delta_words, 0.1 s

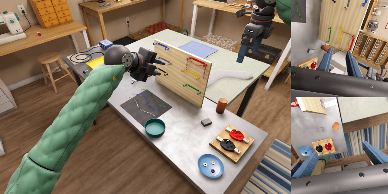R 386 351 621, 0 100 0, 76 0 65, 110. L 37 377 587, 64 53 55, 41 -85 35, 33. Camera 687, -3 67 74, 100 5 0

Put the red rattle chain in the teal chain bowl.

R right 0 tipaway 0 L right 35 down 13 away 16 tipaway 6 tipright 7
